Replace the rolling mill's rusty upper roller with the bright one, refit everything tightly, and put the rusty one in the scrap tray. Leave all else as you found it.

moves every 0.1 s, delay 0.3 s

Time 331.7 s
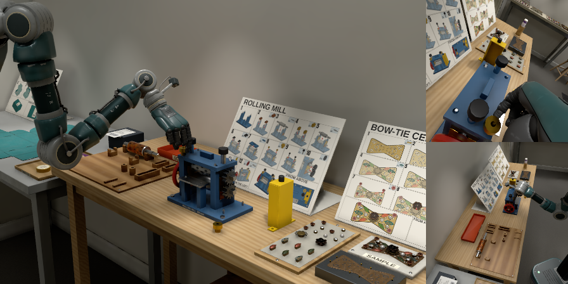C517 R479622632515598513571499430021t515521624i515570625m506543574r490541566l478539559e398610591

R492500494i499495500
R493500494i499492500
R494500494i499491500
R496500491i500490499
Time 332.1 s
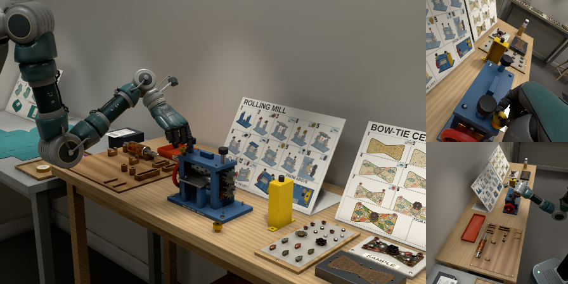C517 R478622635515598513571499430026t515521624i516579626m506543574r490541566l478539559e398610593

R499499489i500489499
R504499493
R509500498500499500500i500496499
R508500500500492500500i500502500e510499491
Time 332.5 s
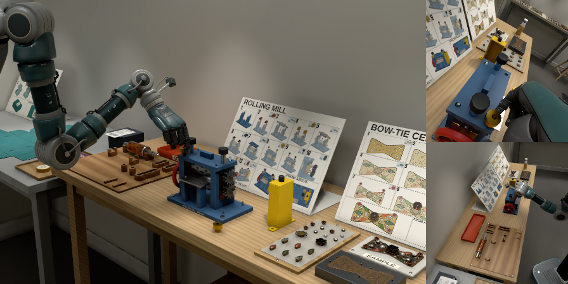C517 R476622632515598513571499430024t515520624i514576626m506543574r490541566l478539559e396611591

R503499500500485500500i500503500e506499480
R500499498500482500500i500503500
R499498498500481500500i500502500
R500498499500481500500e510496469
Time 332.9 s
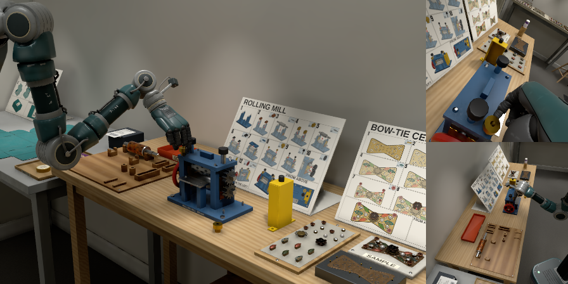C517 R479622631514598514575499433021t515521624i515569625m506543574r490541566l478539559e398610589

R500499499500481500500e517492462
R500500499500481500500e518490461
R500499499500481500500
R499499500501482500500e509491473
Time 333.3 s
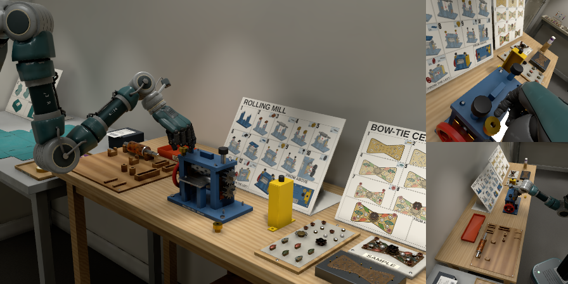C517 R479622631509598517590499456022t515521624i515573625m506543574r490541566l478539559e400609578

R499499500501483500500
R499499500500489500500
hold
R499500500
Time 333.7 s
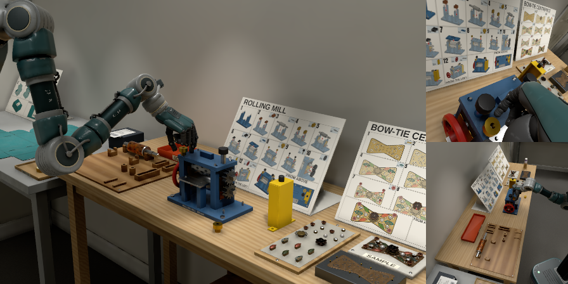C517 R480622631504598519598500482022t515521624i515573625m506543574r490541566l478539559e406606564

hold
hold
hold
Rt500506500i500496500
